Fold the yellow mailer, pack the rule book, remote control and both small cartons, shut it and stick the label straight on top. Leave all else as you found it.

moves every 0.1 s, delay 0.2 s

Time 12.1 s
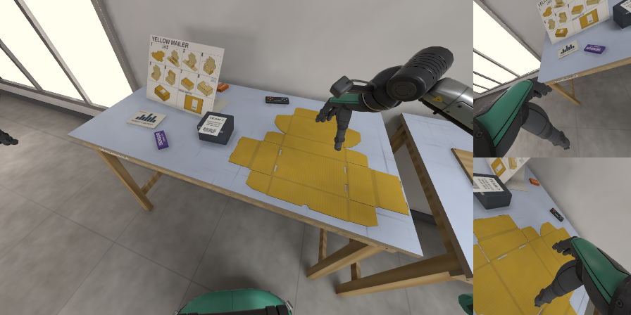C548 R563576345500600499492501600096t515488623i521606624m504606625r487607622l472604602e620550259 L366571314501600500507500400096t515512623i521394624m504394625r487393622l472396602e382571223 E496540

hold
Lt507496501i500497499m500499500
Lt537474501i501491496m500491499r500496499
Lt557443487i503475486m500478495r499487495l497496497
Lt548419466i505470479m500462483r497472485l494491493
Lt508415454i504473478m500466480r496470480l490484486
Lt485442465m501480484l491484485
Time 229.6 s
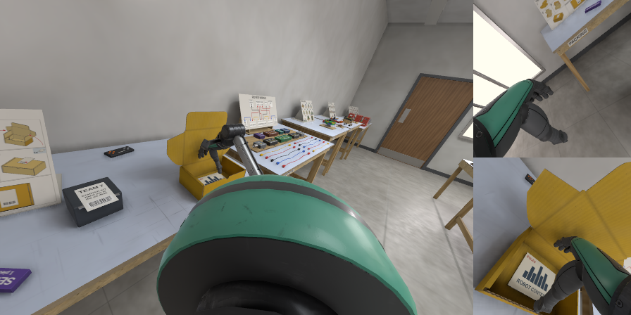C525 R488589414508598517428494569096t515481619i521612621m504613622r487614618l472611598e546583332 L426588123493600506574509433083t514502624i521404625m504404625r488404621l472403606e509590121 E422523

hold
E508500
E531502
E564504
E596507
E615508
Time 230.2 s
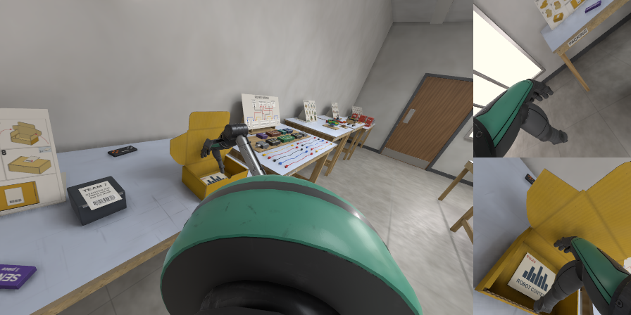C525 R494589415509598516431494572096t515481619i521612621m504613622r487614618l472611598e550583331 L422588125494600507572509431083t514502624i521404625m504404625r488404621l472403606e505590121 E424524

E614508
E594506
E560504
hold
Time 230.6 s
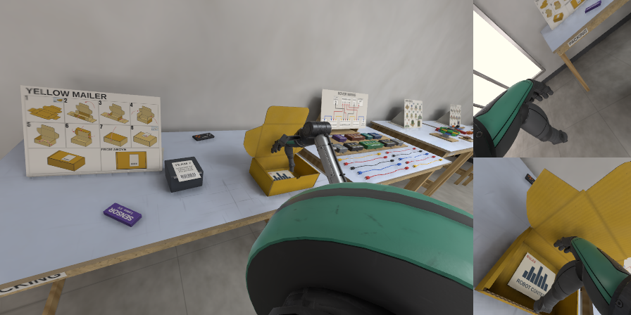C532 R572587400515598511467494594096t515481619i521612621m504613622r487614618l472611598e587581301 L387586167497600509536509407083t514502624i521404625m504404625r488404621l472403606e460588128 E448525

hold
hold
hold
hold
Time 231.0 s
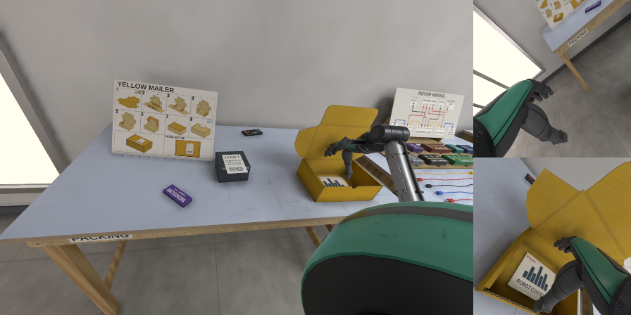C534 R606586382517598508487494599096t515481619i521612621m504613622r487614618l472611598e600580282 L376585191499600509517509402083t514502624i521404625m504404625r488404621l472403606e440587139 E460526

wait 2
Rt500501500i500499500
Rt500503502i500497502m500498502r500499501l500499501
Rt500505503i500495503m500496503r500496502l500498502
Rt500505503i500495503m500494503r500494503l500496503
Rr500495502l500495504
Ri500498501
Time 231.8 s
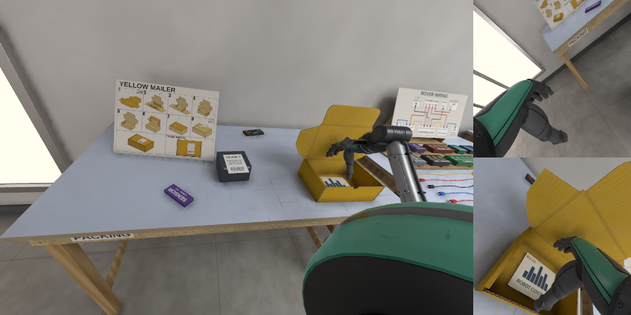C534 R606586382517598508487494599096t515484621i521610622m504611623r487612619l472610598e601580281 L376585192499600509516509402083t514502624i521404625m504404625r488404621l472403606e440587139 E460526

hold
Rt500501500
R498499496500499500500t500503501i500497501m500496500r500496501l499498501
R490494481499494500500t500508501i500492501m500491500r500490501l500494503
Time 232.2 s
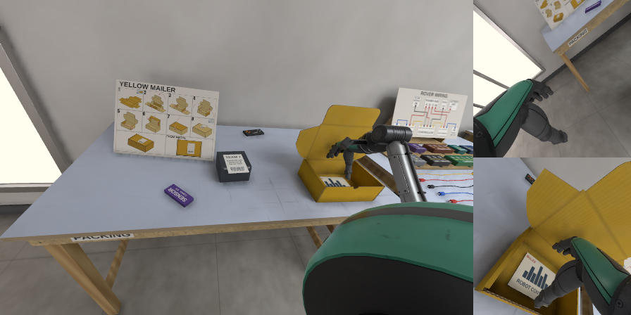C534 R606586382517598508487494599096t515487623i521606624m504607625r487607621l473603603e601580281 L376585192499600509516509402083t514502624i521404625m504404625r488404621l472403606e440587139 E460526

R478489466499487500500t500509501i500489501m500487500r500487500
R459492469498480500500i500495500m500494500r500490500l500496502
R444499481497474500500t500506500i500496500m500495500r500496500
R436504490496470500500t500507501i500497500r500499500
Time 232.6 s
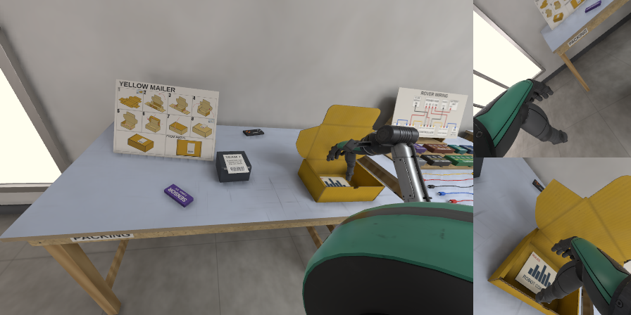C534 R602583374516598509478495597087t515495624i521597626m504597625r487597622l473596607e600582277 L376585192499600509516509402083t514502624i521404625m504404625r488404621l472403606e440587139 E460526

R434505492496469500500t501521501i500489501m500493500e501495508
R434504491496469500500t500505500i500499500m500499500e502493511
R434504490497470500500t500495499
R434504490497470501500
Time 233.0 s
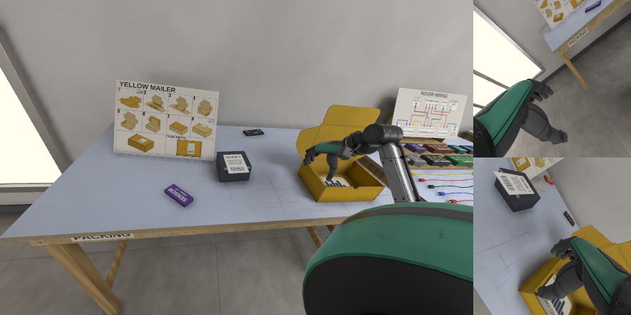C534 R577584368513599510442499581070t515506625i521590626m504591625r487593622l473594607e600582277 L376585192499600509516509402083t514502624i521404625m504404625r488404621l472403606e440587139 E460526

R434504490496470501500
R434504491496469501500
R434504491497469501500
R433503491497470501500
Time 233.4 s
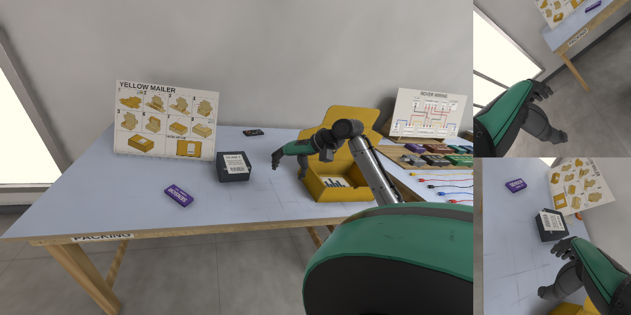C534 R550586364509599510413503550075t515502624i521592626m504592625r487593622l473595607e600579285 L376585192499600509516509402083t514502624i521404625m504404625r488404621l472403606e440587139 E460526

R436503490497471501500
R449503492498476501500e494467533
R462502495499482501500e496466526
R469501496499486501500
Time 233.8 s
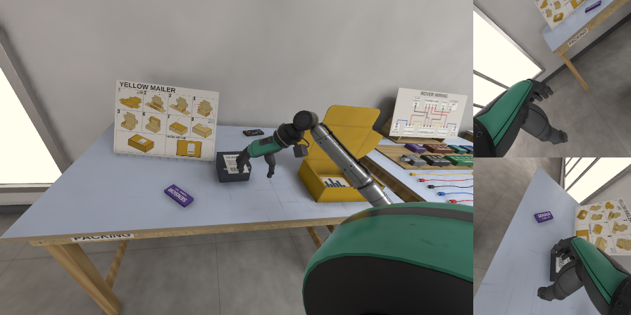C534 R523588360506599509400505509076t515502624i521592626m504592625r487593622l473595607e597568300 L376585192499600509516509402083t514502624i521404625m504404625r488404621l472403606e440587139 E460526

R470501496498487501500
R470503496498486501500e481494520
R467503497498484502500e469516519
R464504496498483501500
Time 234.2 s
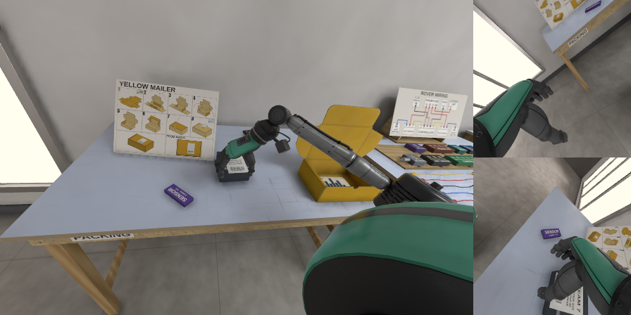C534 R508589358504600507401505485076t515502624i521592626m504592625r487593622l473595607e594555311 L376584192499600509516509402083t514502624i521404625m504404625r488404621l472403606e440587139 E460526

R461505495498481500500
R453509494498474500500
R443511492497467500500
R437513491496463500500
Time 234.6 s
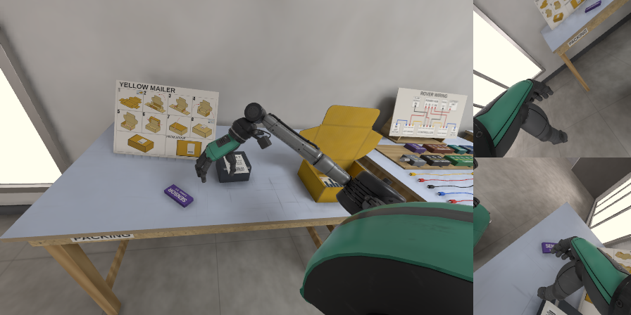C534 R494591356502600505408504461076t515502624i521592626m504592625r487593622l473595607e578564319 L376585192499600509516509402083t514502624i521404625m504404625r488404621l472403606e440587139 E460526

R440512491497465500500
R462507493498477500500
R486502497
hold
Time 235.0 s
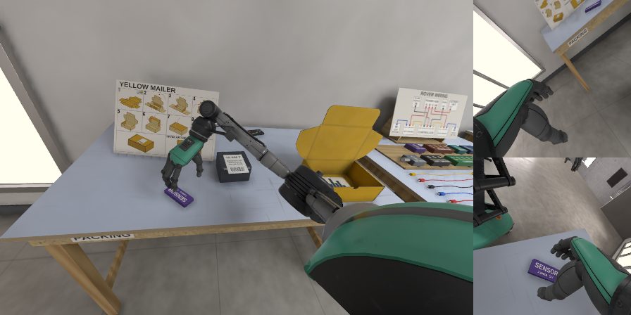C534 R470596352501600500438500422076t515502624i521592626m504592625r487593622l473595607e545568325 L376585192499600509516509402083t514502624i521404625m504404625r488404621l472403606e440587139 E460526

R502500501501501501500
hold
R500500500
R500503500
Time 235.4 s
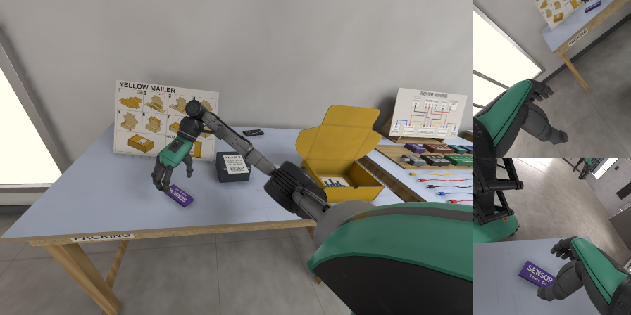C534 R466597352500600500444500417076t515502624i521592626m504592625r487593622l473595607e540567326 L376585192499600509516509402083t514502624i521404625m504404625r488404621l472403606e440587139 E460526

R497519504
R495536507
R496539506
R498530503
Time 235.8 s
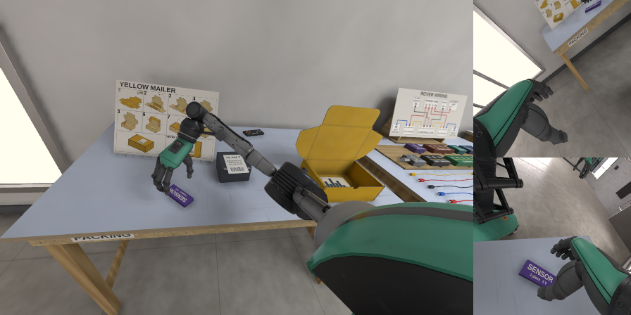C534 R465600352500600500443500418076t515502624i521592626m504592625r487593622l473595607e540568325 L376585192499600509516509402083t514502624i521404625m504404625r488404621l472403606e440587139 E460526

R500517500
hold
hold
hold
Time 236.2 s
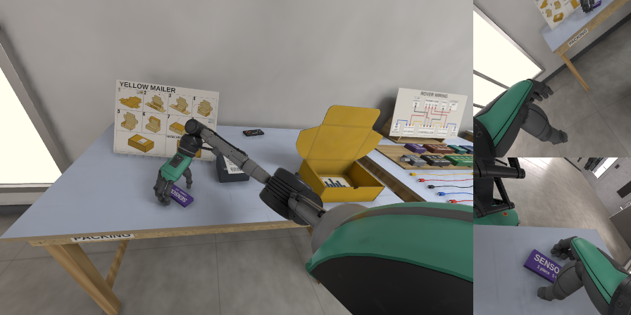C534 R464613354500600500443500418076t515502624i521592626m504592625r487593622l473595607e538571323 L376585192499600509516509402083t514502624i521404625m504404625r488404621l472403606e440587139 E460526

Rt500504500i500498500m500497500r500497500l500498501
Rt500510500i500492500m500491500r500492500l500492502
Rt500513500i500489500m500488500r500488500l500489502
Rt500512500i500489500m500488500r500488500l500489501
Rt500511500i500488500m500488500r500488500l500489500
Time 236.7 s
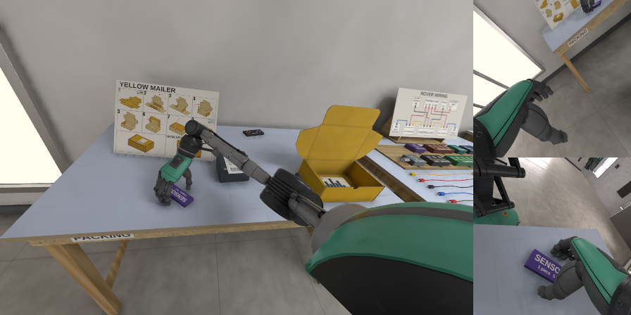C534 R464613354500600500443500418068t515506624i521589626m504588625r487589622l473591609e538571323 L376585192499600509516509402083t514502624i521404625m504404625r488404621l472403606e440587139 E460526

Rt500509500i500488500m500488500r500488500l500489500
Rt500509500i500487500m500488500r500488500l500490500
Rt500498500i500498500m500501500r500495500l500495500
Rt501517496i500494498m500499498
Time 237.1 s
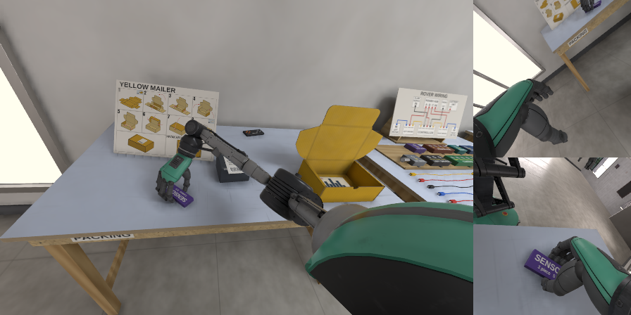C534 R464613354500600500443500418038t515520624i521573626m504573625r487573622l473575609e538571323 L376585192499600509516509402083t514502624i521404625m504404625r488404621l472403606e440587139 E460526

Rt503535488i499486495m500495497r501497499
Rt504544481i499479492m501489496r501494498
Rt503541483i499477492r501493498
Rt502541483i500473492m501485496l500497500
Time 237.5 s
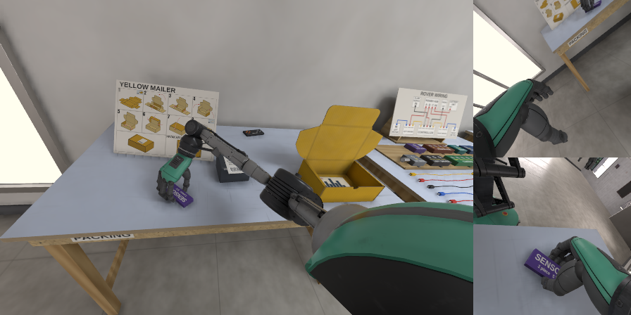C534 R464613354500600500443500418034t516522624i521571625m504571625r487570622l473570609e538571323 L376585192499600509516509402083t514502624i521404625m504404625r488404621l472403606e440587139 E460526

hold
Rt502541482m500486496
R500499500i499475491
R500494500500499500500
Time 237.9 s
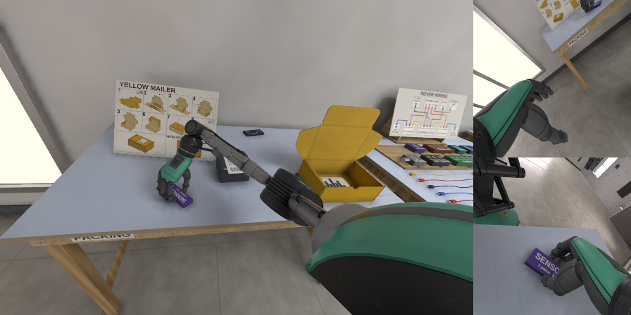C534 R464613354500600500443500418033t517523624i521571626m504570625r488569622l473568610e538571323 L376585192499600509516509402083t514502624i521404625m504404625r488404621l472403606e440587139 E460526

R500486500
R500472500
R500464500
R500473500
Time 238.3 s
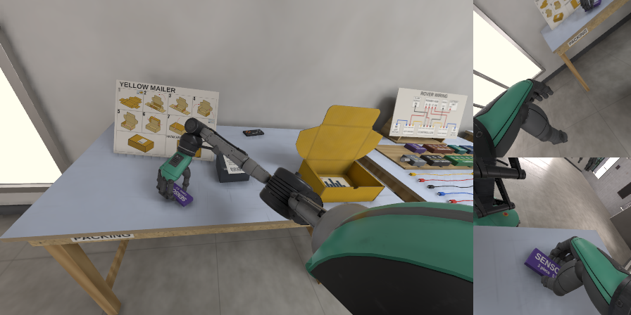C534 R464610354500600500444500417033t517523624i521571625m504570625r488569622l473567610e538570324 L376585192499600509516509402083t514502624i521404625m504404625r488404621l472403606e440587139 E460526

R501489500
hold
R500500501t501542482
hold
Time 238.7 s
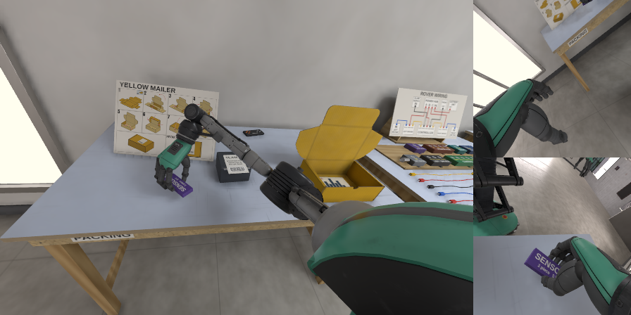C534 R464600354500600500444500417033t517523624i521571625m504570625r488569622l473567610e537567325 L376585192499600509516509402083t514502624i521404625m504404625r488404621l472403606e440587139 E460526

hold
R522487503500511500500
R545474507500523500500e559501501
R558468510500529501500
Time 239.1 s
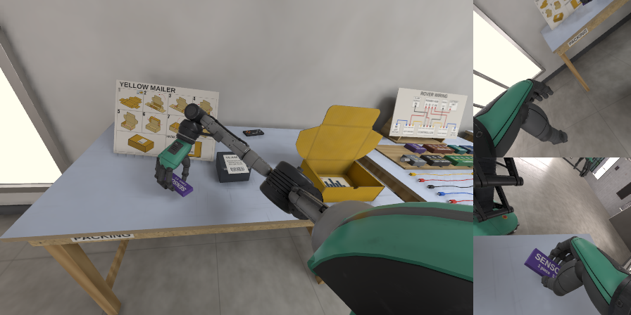C534 R464600354500600500444500417033t516523624i521571625m504570625r488569622l473567610e537567325 L376585192499600509516509402083t514502624i521404625m504404625r488404621l472403606e440587139 E460526

R558469509499529501500
R558471509499529500500
R556476508499527500500
R547485507500522500500
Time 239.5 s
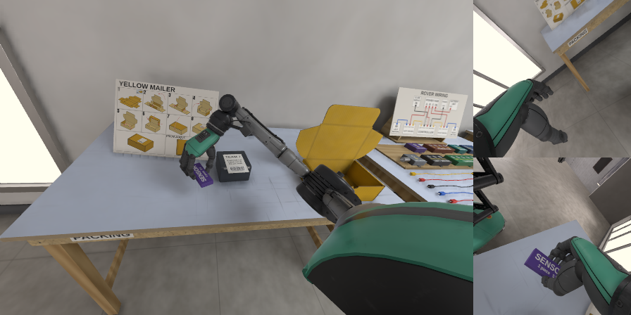C534 R485588357499600500418500443033t516523624i521571625m504570625r488569622l473567610e563566324 L376584192499600509516509402083t514502624i521404625m504404625r488404621l472403606e440587139 E460526

R538493506500516500500
R533497505499513499500e538468483
R529498504499512499500e532467484
R524498503500510500500e513509486
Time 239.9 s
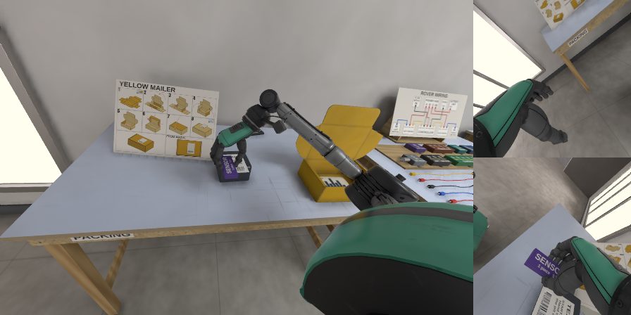C534 R505582360499600500404499472033t516523624i521570625m504570625r488569622l473567610e586557317 L376584192499600509516509402083t514502624i521404625m504404625r488404621l472403606e440587139 E460526

R523500503500509500500e499540487
R524503504499509499500e499537487
R523501504499508499500e503518488
R521501503500508499500t501542482i499476492e505511489
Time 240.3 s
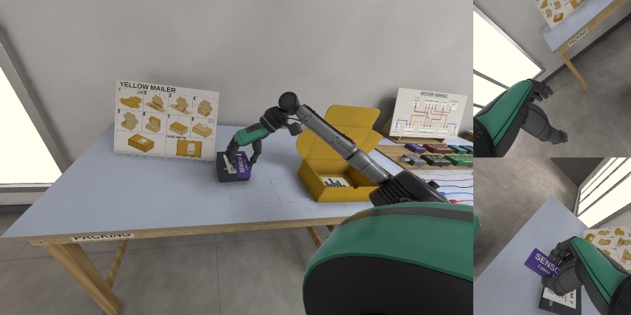C534 R516581362499600500401499487033t516523624i521570625m504570625r488569622l473567610e593558310 L376585192499600509516509402083t514502624i521404625m504404625r488404621l472403606e440587139 E460526

R523500503500509499500e507509488
R536501505500514499500e510514481
R553500508500521500500e510520474
R563500509500524500500
